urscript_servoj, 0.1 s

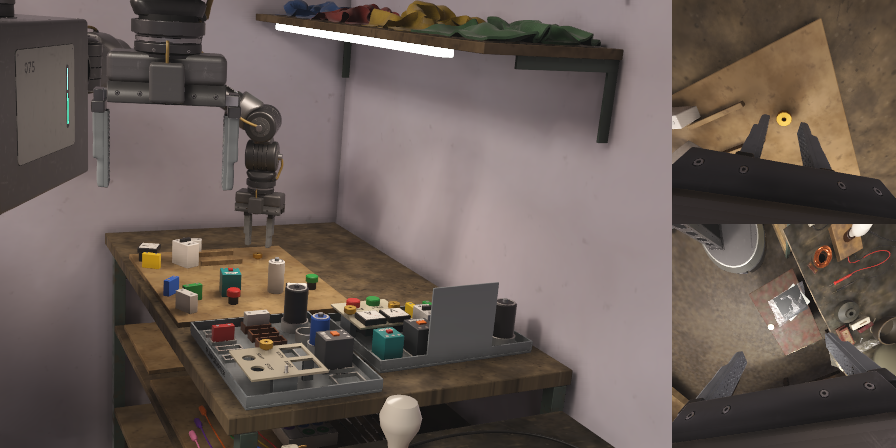R joints 154 46 -147 96 -83 38 -164, 460 -477 448, 0 0 -100, 97 26 0, 110. L joints 87 80 -120 79 -58 5 -6, 359 676 57, 0 0 -100, 99 -12 0, 40. Torso joints 837. Camera 698 -1308 628, -8 97 -25, 99 9 7
servoj([2.6815, 0.7970, -2.5697, 1.6730, -1.4525, 0.6668, -2.8639]) # right
rq_move(0) # right
servoj([1.5207, 1.3924, -2.0932, 1.3751, -1.0087, 0.0944, -0.1111]) # left
rq_move(162) # left
set_torso([0.837])

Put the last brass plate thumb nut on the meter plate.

servoj([1.5085, 1.3871, -2.0955, 1.3700, -0.9945, 0.0966, -0.1101]) # left
